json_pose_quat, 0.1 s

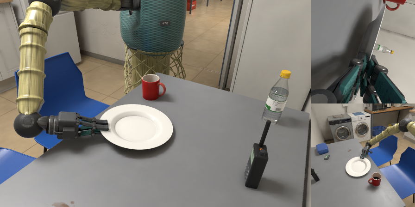R 831 -403 44, -1 97 -23, 1 23 97, 3. Camera 1512 -395 568, -81 22 -54, 25 97 2
{"arm": {"position": [0.831, -0.403, 0.044], "rotation": [0.006, 0.000, -0.784, -0.620], "gripper": 0.003}}

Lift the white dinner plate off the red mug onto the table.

{"arm": {"position": [0.831, -0.403, 0.034], "rotation": [0.006, 0.001, -0.791, -0.612], "gripper": 0.000}}
